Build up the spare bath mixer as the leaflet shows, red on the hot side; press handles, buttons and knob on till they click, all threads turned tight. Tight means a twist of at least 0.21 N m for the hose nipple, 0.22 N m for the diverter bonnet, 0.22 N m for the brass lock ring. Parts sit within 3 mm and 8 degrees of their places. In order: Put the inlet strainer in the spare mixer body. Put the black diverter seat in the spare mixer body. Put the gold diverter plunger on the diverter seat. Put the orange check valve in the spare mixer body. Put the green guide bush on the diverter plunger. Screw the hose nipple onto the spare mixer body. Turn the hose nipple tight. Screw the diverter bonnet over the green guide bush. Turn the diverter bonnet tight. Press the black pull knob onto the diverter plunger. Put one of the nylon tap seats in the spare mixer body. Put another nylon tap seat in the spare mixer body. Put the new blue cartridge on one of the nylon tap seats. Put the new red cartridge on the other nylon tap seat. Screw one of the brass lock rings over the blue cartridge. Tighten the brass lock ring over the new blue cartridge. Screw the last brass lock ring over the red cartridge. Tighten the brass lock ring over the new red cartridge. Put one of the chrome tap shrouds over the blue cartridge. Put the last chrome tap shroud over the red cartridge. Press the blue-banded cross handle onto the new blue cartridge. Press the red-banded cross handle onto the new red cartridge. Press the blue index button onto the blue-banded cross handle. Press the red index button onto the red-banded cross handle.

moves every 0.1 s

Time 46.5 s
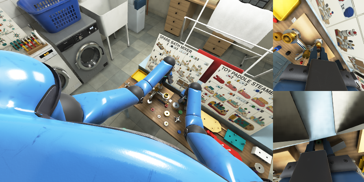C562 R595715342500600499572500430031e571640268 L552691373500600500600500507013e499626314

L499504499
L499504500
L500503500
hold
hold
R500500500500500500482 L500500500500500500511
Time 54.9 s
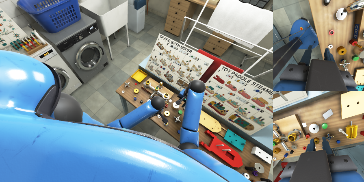C562 R581683322500600500571500429028e562648248 L532697306499600500587500549044e462651269

R533504457 L541514485500482499500
R533504457 L540514485500482499500
R532504457 L540514485500482499500
R531504456 L535512487499484499500
R530504455 L526509490499488499500
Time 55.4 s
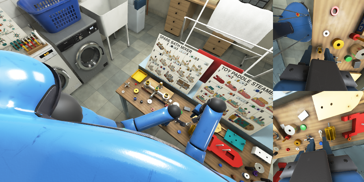C562 R599685298500600500571500429028e560651232 L553705298500600500566500575044e477649274

R529503455 L516505494500493500500
R528503455 L506502498500497500500
R524503461499500500500 L501500500
R517502471
R511501483
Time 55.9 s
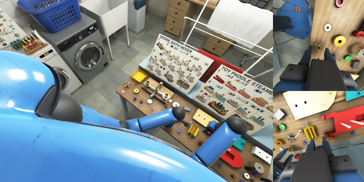C562 R612686276499600500571501429028e556651225 L558706297500600500561500579044e481648274

R505501493
hold
hold
hold
R500499500 L498509500
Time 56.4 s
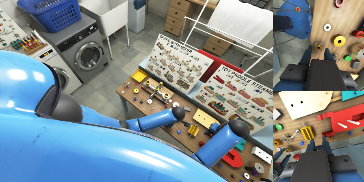C562 R614687274500600500571500429028e555651225 L557706297500600500561500579044e481648274

L497519501
L498521501
L500519501
L500511500
hold
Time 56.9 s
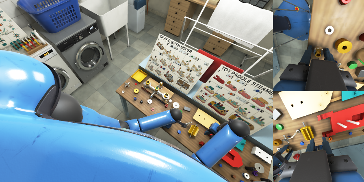C562 R614686274500600500571500429028e556651225 L557716297500600500561501579044e481648274

hold
hold
L500500500500500500475
hold
hold
hold
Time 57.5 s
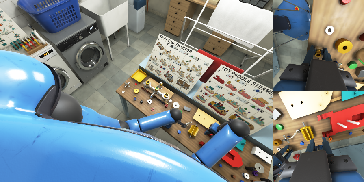C562 R614686275500600500571500429028e556651225 L557716297500600500561500579031e481648274

hold
hold
L500498500
L500490503500498500500
L499481508500496500500
L498475520500491500500
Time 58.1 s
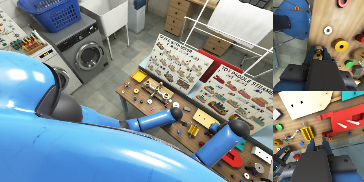C562 R614686275500600500571500429028e556651225 L557711299500600500559500581030e481648275

L498472533500486500500
L498472540500483500500
L497473542500482500500
L497473543501481500500
L497474543501481501500
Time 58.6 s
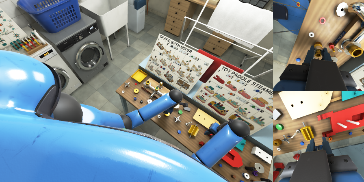C562 R614686274500600500571500429028e556651225 L555696320501600500530500595030e485645282

L497475543500481501500
L497478544500481500500
L498485546500480500500
L497491549500479500500
L497495550501478500500
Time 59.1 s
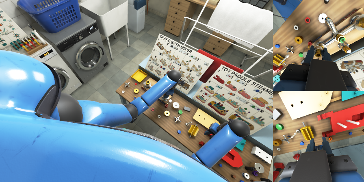C562 R614686275500600500571500429028e556651225 L554687343500600499496501600030e492639296

L497498550501478500500
L497501548501479500500
L497504545501481500500
L498505536501485500500
L499504524501489500500
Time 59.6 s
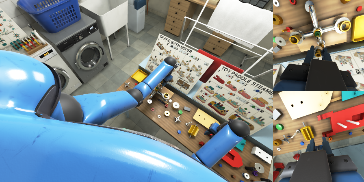C562 R614686274500600500571500429028e556651225 L552687369500600500458500591030e498628312

L499502511
hold
L500499499500500500500
hold
hold
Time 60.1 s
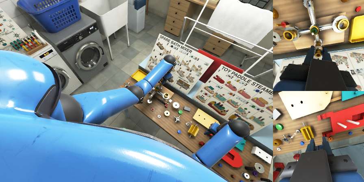C562 R614686275500600500571500429028e556651225 L551688374500600500451500587030e499626314

L501502500
L501505499
L500506499
L500506499
L500505499
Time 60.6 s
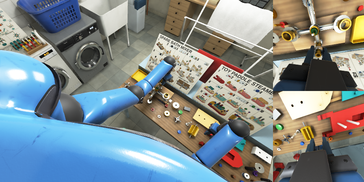C562 R614686274500600500571500429028e556651225 L552691373500600500451500587030e499626314

L500504500
L500504500
L500503500
R500500500 L500502500
hold
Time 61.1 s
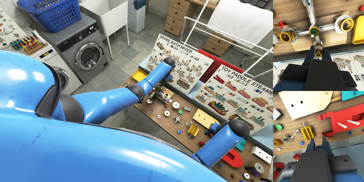C562 R614686275500600500571500429028e556651225 L552693373500600500451500587030e499626314

hold
L500500500500523500500
L500501500500546499500
L500501500500553499500
L500501500500553500500
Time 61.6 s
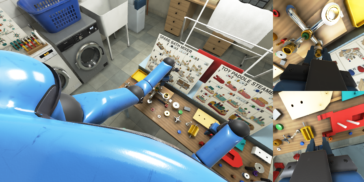C562 R614687275500600500571500429028e556651225 L552693373500600500494500600030e499626314

L500501500500553500500
L500501500500554500500
L500501500500554500500
L500501500499553500500
L500501500499554500500
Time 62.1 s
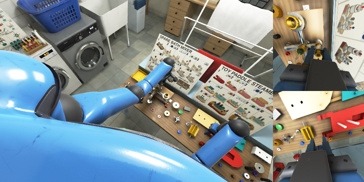C562 R614686275500600500571500429028e556651225 L552693373500600500588500548030e499626314

L500501500500554500500
L500501500500553500500
L500501500500553500500
L500501500500554500500
L500501500500554500500
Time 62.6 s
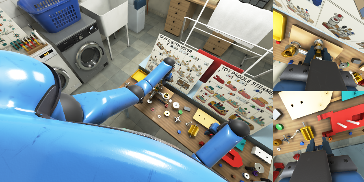C562 R614686275500600500571500429028e556651225 L552693373500600500586500450030e499626314

L500501500500554500500
L500501500500554500500
L500501500500554500500
L500501500499553500500
L500501500499553500500
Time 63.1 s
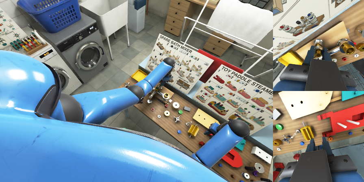C562 R614686275500600500571500429028e556651225 L552693373499600500511500401030e499626314

L500501500500554500500
L500501500500554500500
L500501500500553500500
L500501500500553500500
L500501500500554500500
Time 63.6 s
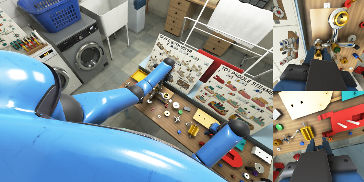C562 R614687275500600500571500429028e556651225 L552693373500600500421500439030e499626314

L500501500500554500500
L500501500500554500500
L500501500500554500500
L500501500500550500500
L500500500500531500500
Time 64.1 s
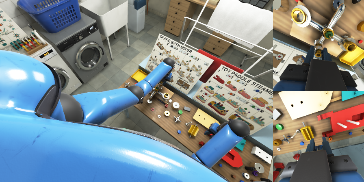C562 R614686275500600500571500429028e556651225 L552693373500600501410500544030e499626314

hold
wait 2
L500501500500500500510
L500501500500500500508
hold
hold
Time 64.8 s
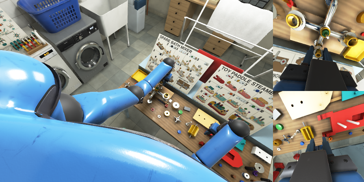C562 R614686275500600500571500429028e556651225 L552694373500600500415500552040e499626314

hold
hold
L500499500500487500500
L500499500500464500500
L500499500500448500500
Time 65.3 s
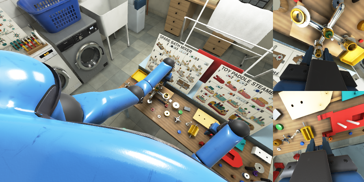C562 R614686275500600500571500429028e556651225 L552694373500600500404500528038e499626314

L500500500500444500500
L500500500500443500500
L500500500500443499500
L500499500500443499500
L500499499500443500500
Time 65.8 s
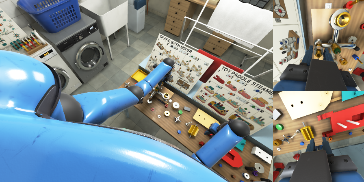C562 R614687275500600500571500429028e556651225 L552694373501600500431501428038e499626314

L500500499499443500500
L500500500500443500500
L500500501500443500500
L500500500500443499500
L500499500500443499500
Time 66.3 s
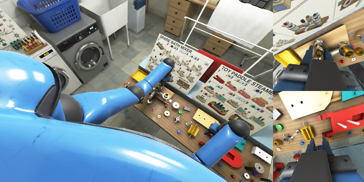C562 R614687275500600500571500429028e556651225 L552694373501600501532500405038e499626314

L500499499500443500500
L500499500500444500500
L500500500500444500500
L500500500500443499500
L500500500500443499500
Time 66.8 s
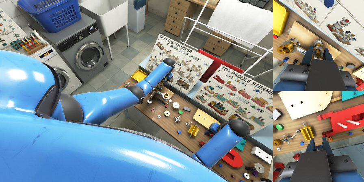C562 R614687275500600500571500429028e556651225 L552693373500600501599500485038e499626313

L499500500499443500500
L499500500500443500500
L500500500500443500500
L500500499500443499500
L500499500500456499500
